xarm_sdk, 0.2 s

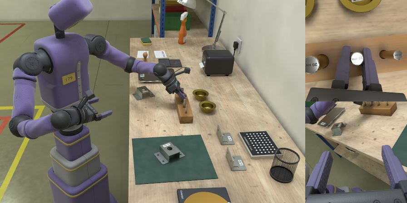R 357 -66 1109, -3 98 -18, 95 -3 -31, 68. L 399 395 970, 56 37 -74, 55 -84 0, 15. Camera 1108 -645 1699, -56 64 -52, 75 66 1
right.set_servo_cartesian([356.9, -65.9, 1108.7, -119.8, -69.3, 29.9])
right.set_gripper_position(850)
left.set_servo_cartesian([399.4, 395.5, 970.5, -179.9, -41.9, 33.2])
left.set_gripper_position(190)

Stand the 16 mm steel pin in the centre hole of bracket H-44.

right.set_servo_cartesian([357.0, -65.8, 1108.7, -119.8, -69.4, 29.8])
left.set_servo_cartesian([399.6, 395.2, 994.3, -180.0, -41.8, 33.3])
left.set_gripper_position(107)
